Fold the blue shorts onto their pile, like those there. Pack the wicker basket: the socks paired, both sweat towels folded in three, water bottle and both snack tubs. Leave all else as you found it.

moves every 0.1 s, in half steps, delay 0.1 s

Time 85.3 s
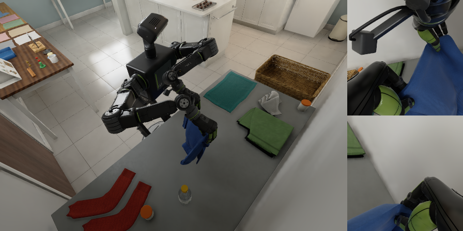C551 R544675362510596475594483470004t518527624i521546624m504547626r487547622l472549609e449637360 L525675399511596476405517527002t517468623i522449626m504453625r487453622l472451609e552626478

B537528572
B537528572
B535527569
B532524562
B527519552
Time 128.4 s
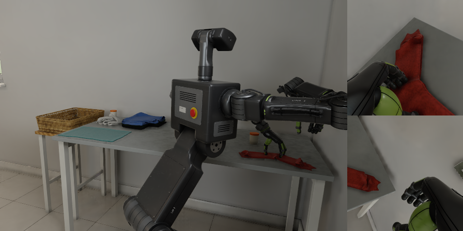C512 R645572516499600506595500530047t515516624i521578626m504578625r488578622l473580609e626534429 L643626583501600500409501542059t515492624i521417625m504417625r488418621l473417611e556567632

Lt500494500i500505500m500505500r500505500l499492498
Li500505500m500505500r500505500
Lt501495500i500505500m500505500r500505500
Lt501495500i500505500m500505500r500505500
Lt501495500i500505500m500504500r500504500
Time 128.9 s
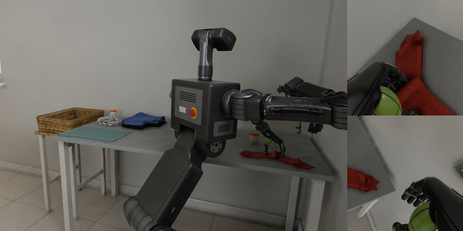C512 R645572516499600506595500530047t515516624i521578626m504578625r488578622l473580609e626534430 L643626583501600500409500542048t514487624i521424625m504425625r488426621l472410609e556567632

Lt501495500i500505500m500504500r500504500
Lt501500500m500504500r500504500
Li500505500m500504500r500504500
Lm500504500r500504500
Li500505500m500504500r500504500
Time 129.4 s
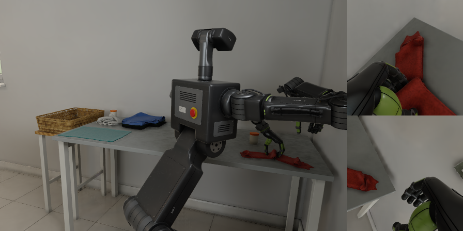C512 R645572516499600506595500530047t515516624i521578626m504578625r488578622l473580609e626534430 L643626583501600500409500542042t515486624i521429625m504431625r488433621l472410609e556567632

Li500505500m500504500r500504500
Li500505500m500504500r500504500
Li500505500m500504500r500504500
Li500505500m500504501r500504500
Li500505500m500504501r500504500
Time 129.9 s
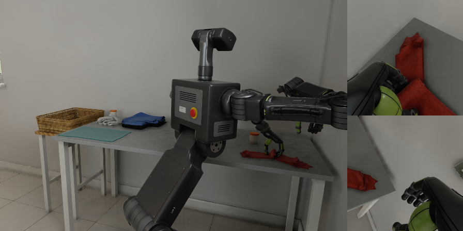C512 R645572516499600506595500530047t515516624i521578626m504578625r488578622l473580609e626534430 L643626583501600500409501542036t515487624i521435625m504437625r488439621l472410609e556567632

Li500505500m500504500r500504500
Li500505500m500505500r500504500
Li500506500m500505500r500504500
Li500506500m500504500r500504500
Li500506500m500505500r500505500
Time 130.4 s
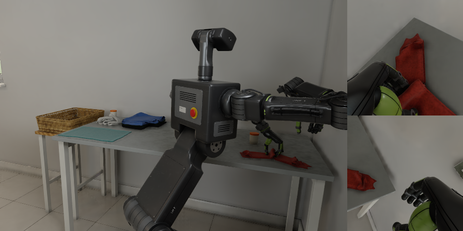C512 R645572516499600506595500530047t515516624i521578626m504578625r488578622l473580609e626534430 L643626583501600500409501542029t515487624i521441626m504443625r488444621l472410609e556567632

Li500506499m500505500r500505500
Li500507499m500505500r500505500
Lm500505500r500505500
Li500504499m500504500
Li500504499m500504500
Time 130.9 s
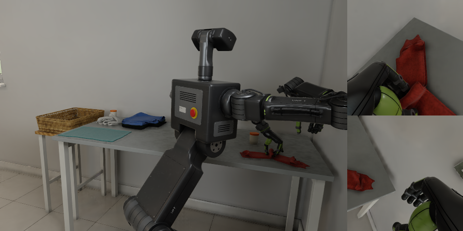C512 R645572516499600506595500530047t515516624i521578626m504578625r488578622l473580609e626534430 L643626583500600500409500542020t515486624i521450625m504452625r488452622l472410609e556567632

Lt501488499m500501499
Lt502471495i499510496m500504498l501501500
Lt504457487i498517491m501508495l501502501
Lt504460484i498519490m501510495
Li498520489m501510495l500502501
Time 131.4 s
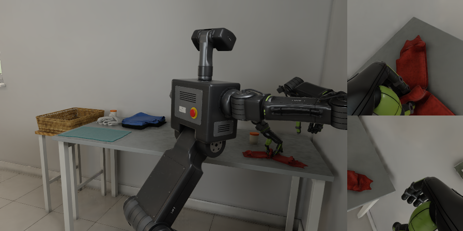C512 R645572516499600506595500530047t515516624i521578626m504578625r488578622l473580609e626534430 L643627583500600500409500542003t515472623i521454624m505454624r488453621l473411609e556567632

Lt504464484
Lt504462483l500501500
Ll500499500
Lt504462483
hold
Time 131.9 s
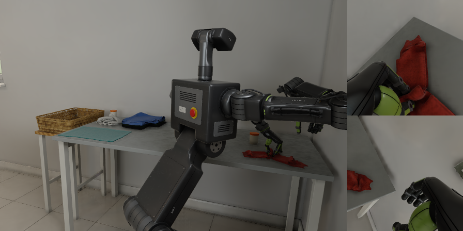C512 R645572516499600506595500530047t515516624i521578626m504578625r488578622l473580609e626534429 L643627583500600500409500542003t515472623i521454624m504454624r488453621l472413610e556567632

Lt504462482
hold
Lm501511494
hold
hold
Lt504461482i497521488
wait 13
L495502504
L494494502
L496486501e500484506
L496474501e502482506
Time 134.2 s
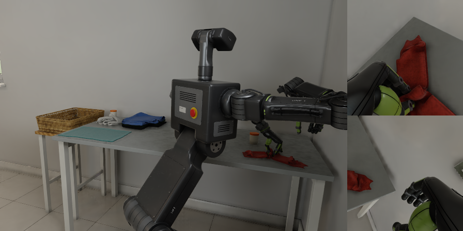C512 R645572516498600505595500530047t515516624i521578626m504578625r488578622l473580609e626534429 L642626583500600500409499542002t516471623i521454624m504454625r488453621l472412610e556566633

L496464501e502482506
L496462499
L497460499
L497460499
L497460499
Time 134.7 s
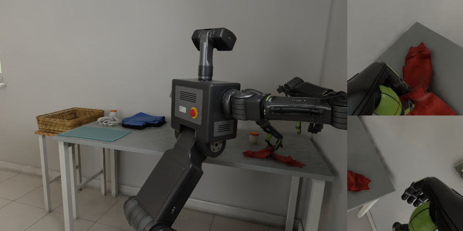C512 R645572516499600505595500530047t515516624i521578626m504578625r488578622l473580609e626534429 L642618583500600500409500542002t516471623i521454624m504454625r488453621l472412610e556562634

L497462499
L496464499
L496470501
L498476501
L498484501
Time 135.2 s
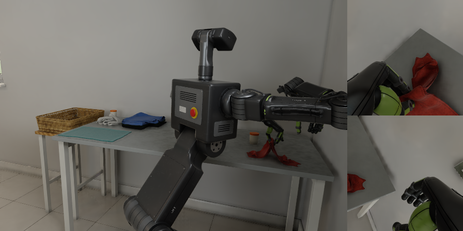C512 R645572516499600505595500530047t515516624i521578626m504578625r488578622l473580609e626534429 L642608583500600500409500541002t516471623i521454624m504454625r488453621l472412610e557557635

L498490501
hold
hold
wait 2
L496498499
hold
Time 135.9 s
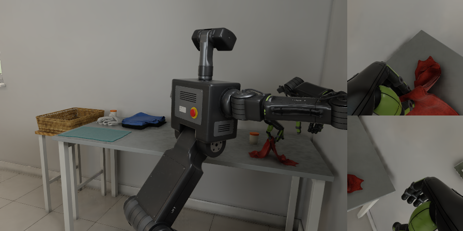C512 R645572516499600505595500530047t515516624i521578626m504578625r488578622l473580609e626534429 L642607582500600500409500542002t516471623i521454624m504454625r488453621l472412610e557557635

hold
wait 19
L498496501
L498484501500498500500
L497470499500496500500
L497452499500492500500
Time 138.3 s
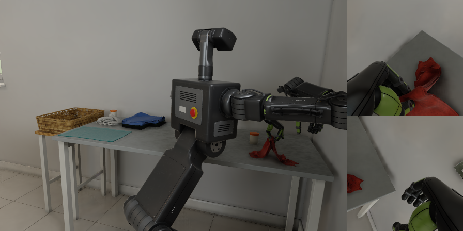C512 R645572516499600505595500530047t515516624i521578626m504578625r488578622l473580609e626534429 L642604582500600500408499540002t516471623i521454624m504454625r488453621l472412610e557555636

L496438499500488500500
L495426497500486500500e504456505
L494422496500484500500
L495424497500484500500
L495432497500484500500
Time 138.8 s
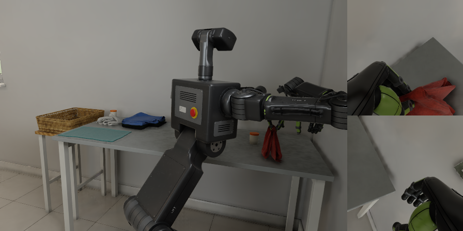C512 R645572516499600506595500530047t515516624i521578626m504578625r488578622l473580609e626534429 L642588582500600500404500529002t515471623i521454624m504454625r488453621l472412610e558547636

L493444498500480500500t505461482
L493452498500478500500
L492458501500474500500
L488460502500472500500
L484462501500472500500
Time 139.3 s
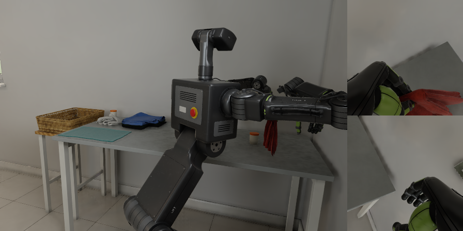C512 R645572516499600505595500530047t515516624i521578626m504578625r488578622l473580609e626534429 L640574582500600500400500506002t515471623i521454624m504454625r488453621l472412610e560538635

L482462502500470500500
L478464505500470500500
L475466506500472500500e497470499
L473468507500472500500e497472499
L471470508500470500500e497474499
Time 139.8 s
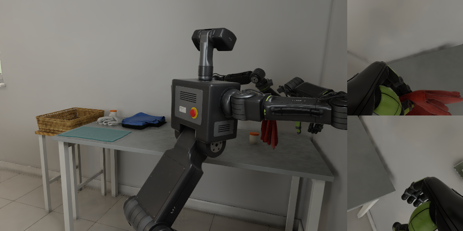C512 R645572516499600505595500530047t515516624i521578626m504578625r488578622l473580609e626534429 L635565583500600500402500479002t514471623i521454624m504453625r488453621l472412610e560531635

L467472509500470500500
L465476509500472500500
L463478510500472500500
L461480511500470500500
L460482511500470500500
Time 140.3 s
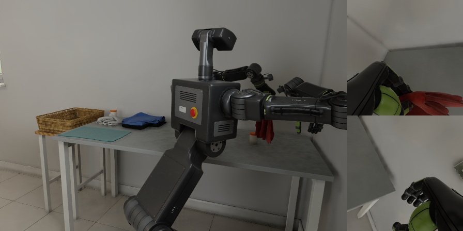C512 R645572516499600505595500530047t515516624i521578626m504578625r488578622l473580609e626534429 L626559585500600500411500454002t513470623i521454624m504453625r488453621l472412610e558526635

L457486510501472502500e489468499
L460490511501474502500t507462482e485456499
L466492511500478500500e483458499
L473494507500484500500e485468501
L478498505500488500500e491478499
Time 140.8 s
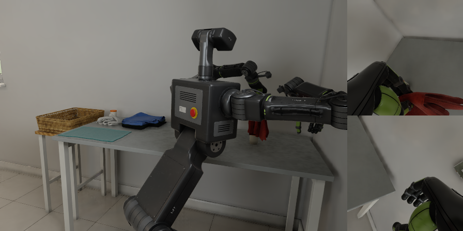C512 R645572516499600506595500530047t515516624i521578626m504578625r488578622l473580609e626534429 L617557588500600501424501436002t513470623i521454624m504453625r488453621l472412610e554517635

Le496488499
L494498502
hold
hold
hold
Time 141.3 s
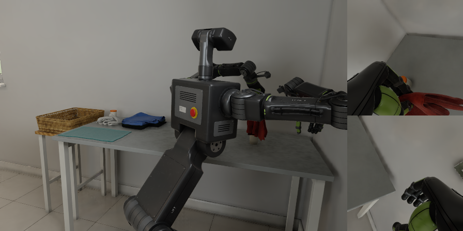C512 R645572516499600505595500530047t515516624i521578626m504578625r488578622l473580609e626534429 L616557588500600501425501433002t512470623i521454624m504453625r488453621l472412610e554515635

hold
hold
hold
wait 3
B500501500
B498503501
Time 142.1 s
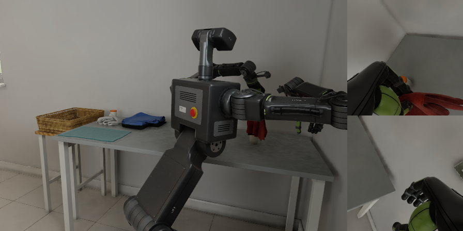C512 R645572516499600506595500530047t515516624i521578626m504578625r488578622l473580609e626534430 L616557588500600501425501434002t512470623i521454624m504453625r488453621l472412610e554515635

B495506501
L494498502498498501500 B491510502
B489514503
B486518504
B483521504
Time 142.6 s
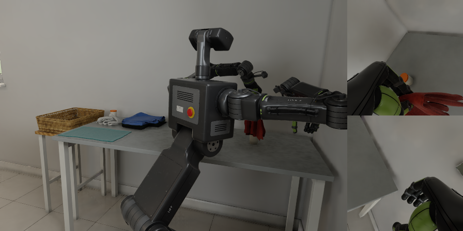C512 R639572519498600506595500531047t515516624i521578626m504578625r488578622l473580609e620534433 L609557591500600500426500432002t512470623i521454624m504453625r488453621l472412610e545515638

B480524505
B478527506
B475530506
B473533506
B471537507
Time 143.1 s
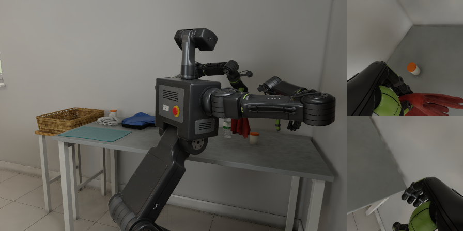C512 R622572527498600505595500533047t515516624i521578626m504578625r488578622l473580609e603534441 L591557598500600500428500431002t512470623i521454624m504453625r488453621l472412610e524515644

B468540508
B466542509
B464544510
B462547510
B460549510
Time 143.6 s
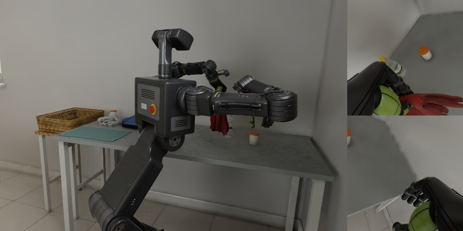C512 R594572539498600505593500536047t515516624i521578626m504578625r488578622l473580609e578534453 L561557610500600500430500429002t512470623i521454624m504453626r488453621l472412610e493515654

B458551510
B457552511
B456554511
B455556511
B453557512
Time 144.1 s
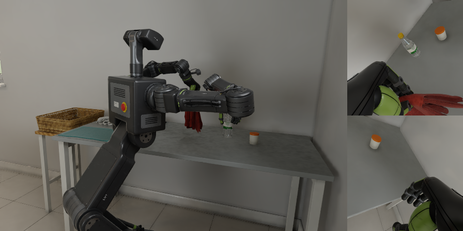C512 R559572553498600505592500539047t515516624i521578626m504578625r488578622l473580609e546534467 L524557622500600500433500426002t512470623i521454624m504453626r488453621l472412610e453515664

B452558512
B452559512
L496496499 B452559512
B451559513
B452558512
